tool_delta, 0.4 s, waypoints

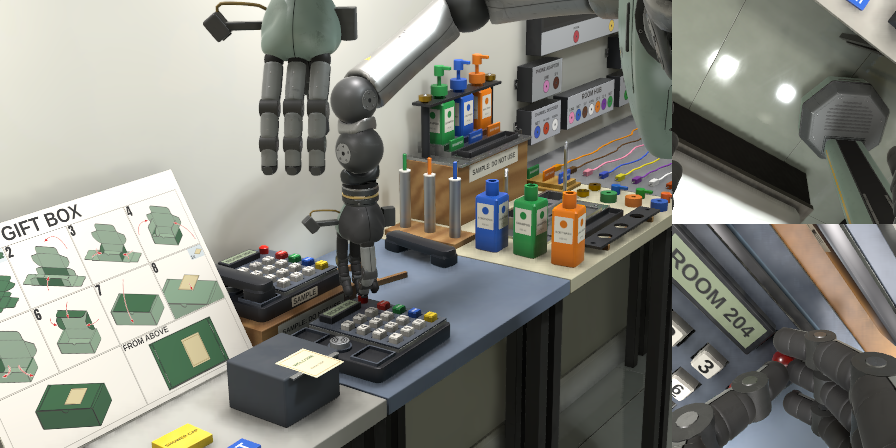R 20 679 1726, -1 100 0, -29 0 96, 0, tips 0 -6 144, 23 3 146, 0 9 148, -23 5 146. L -38 272 1099, 0 100 0, 16 0 99, 126, tips 0 76 145, 23 -74 147, 0 -74 147, -23 -74 147. Base. Camera 743, -1 31 95, 100 3 0

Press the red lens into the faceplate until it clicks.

R499500510500500500500t500504499i500499500m500492497r500500499 L501500500500500500500
